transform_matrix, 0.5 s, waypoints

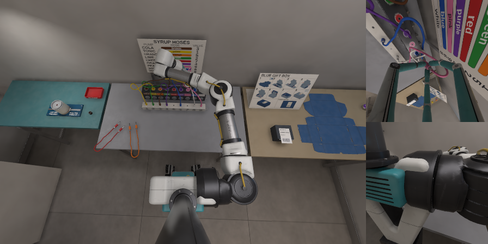R 737 -28 290, 28 -45 -85, 52 -67 52, 11, tips 0 -10 198, 10 6 199, -12 8 199. Base. Head 0 68. Camera 35 -2 1169, 37 0 -93, 0 -100 0
matrix: 0.805 0.523 0.281 0.737 0.592 -0.671 -0.446 -0.028 -0.045 0.525 -0.850 0.290; gripper: 0.011; thumb: 0.000 -0.010 0.198; index: 0.010 0.006 0.199; middle: -0.012 0.008 0.199
base: 0.000 0.000 0.000
head: 0.001 1.186

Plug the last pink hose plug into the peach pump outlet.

matrix: 0.840 0.463 0.282 0.738 0.542 -0.711 -0.447 -0.029 -0.006 0.529 -0.849 0.185; gripper: 0.000; thumb: 0.000 -0.009 0.198; index: -0.005 0.004 0.194; middle: 0.005 0.001 0.192
